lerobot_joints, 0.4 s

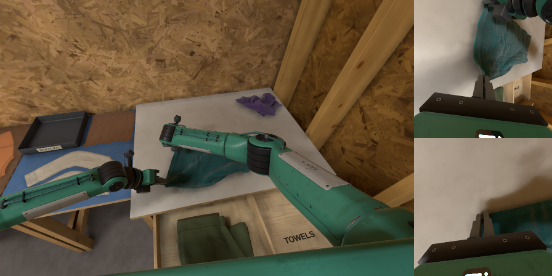R joints 61 -4 -90 50 37 -64 74, 723 74 148, 47 -6 -88, -9 -100 2, 6. L joints 47 53 -81 115 56 -39 60, 493 129 211, 27 -56 -78, -14 -83 54, 3. Torso joints 788. Base. Head -6 49. Camera 132 -6 867, 65 -7 -75, -10 -99 0
{"right_j1.pos": 61.1, "right_j2.pos": -4.0, "right_j3.pos": -90.1, "right_j4.pos": 50.1, "right_j5.pos": 37.1, "right_j6.pos": -63.6, "right_j7.pos": 73.6, "right_grip.pos": 5, "left_j1.pos": 46.6, "left_j2.pos": 53.0, "left_j3.pos": -80.8, "left_j4.pos": 114.8, "left_j5.pos": 55.8, "left_j6.pos": -39.2, "left_j7.pos": 60.1, "left_grip.pos": 2, "t1.pos": 787.8, "forward.pos": 0.0, "left.pos": 0.0, "turn_left.pos": 0.0, "pan.pos": -5.8, "tilt.pos": 48.8}

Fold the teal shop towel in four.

{"right_j1.pos": 60.7, "right_j2.pos": -3.6, "right_j3.pos": -90.3, "right_j4.pos": 50.1, "right_j5.pos": 36.9, "right_j6.pos": -63.0, "right_j7.pos": 73.7, "right_grip.pos": 0, "left_j1.pos": 46.7, "left_j2.pos": 53.0, "left_j3.pos": -80.8, "left_j4.pos": 114.8, "left_j5.pos": 55.9, "left_j6.pos": -39.3, "left_j7.pos": 60.2, "left_grip.pos": 0, "t1.pos": 787.4, "forward.pos": 0.0, "left.pos": 0.0, "turn_left.pos": 0.0, "pan.pos": -5.8, "tilt.pos": 48.8}
